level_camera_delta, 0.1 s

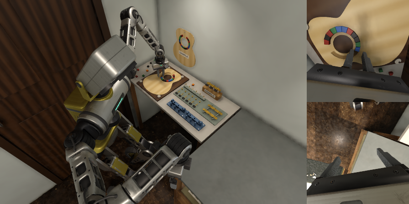R 38 728 265, 0 100 0, 31 0 95, 110. L -16 914 1038, 0 100 0, -97 0 -23, 25. Base. Camera 950, -6 76 65, 100 8 0

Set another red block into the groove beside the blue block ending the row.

R500500500 L476492515502496501500 B500500500
